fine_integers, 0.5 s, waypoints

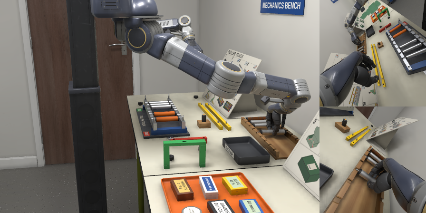R 579 -189 35, 2 15 -99, 10 98 15, 15, tips 15 30 124, 21 59 125, 4 59 125, -12 58 122, -28 55 109. L 401 301 203, 0 0 -100, -9 100 0, 26, tips 15 -26 125, 21 -67 126, 4 -67 125, -13 -68 122, -27 -69 109. Base. Camera -125 -1363 511, 21 94 -28, 98 -22 -2
57942,-18884,3484,1659,31122,2371,1481,1527,2951,12415,2134,5932,12512,411,5934,12524,-1242,5759,12202,-2767,5529,10907,40111,30056,20341,1458,-31380,52,2568,1488,-2626,12458,2114,-6708,12578,437,-6679,12526,-1276,-6752,12186,-2701,-6926,10897,0,0,0

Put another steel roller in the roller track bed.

52926,-14355,7873,1543,31134,2367,0,1623,4601,11925,2033,5091,12212,381,5372,12293,-1256,5465,12103,-2750,5589,10906,40064,30017,20378,1459,-31382,39,2574,1495,-2592,12455,2117,-6713,12577,439,-6685,12523,-1274,-6758,12183,-2707,-6941,10899,-16,-2,-1
